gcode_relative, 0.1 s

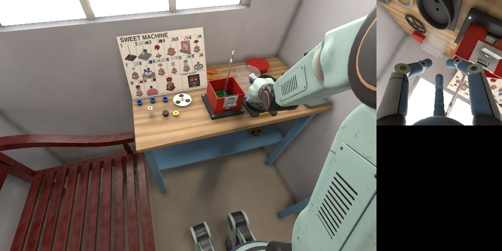R 517 -231 172, 78 -33 -53, 35 93 -6, 34, tips 0 -25 147, 21 12 146, -22 12 147. Base. Camera 63 189 619, 59 -17 -79, -28 -96 0

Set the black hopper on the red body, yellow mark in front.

G91 G1 X2.0 Y-9.0 Z-3.7 A2.7 B1.3 C-2.8 S33.6
